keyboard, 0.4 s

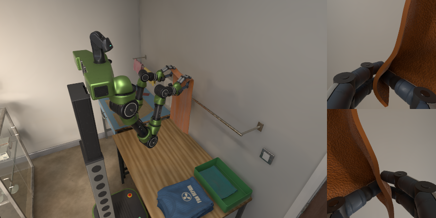R 187 534 1229, 71 -42 57, -37 -91 -20, 0, tips 0 -5 140, 12 7 144, -12 7 144. L 88 533 1410, 86 -41 29, 37 91 21, 0, tips 0 6 145, 12 -3 147, -12 -3 147. Base. Camera 1349, 1 54 84, 100 -3 0

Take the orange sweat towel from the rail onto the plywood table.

R> a4 f81 s2 k4 j6 L> a4 f80 s2 k3 j6
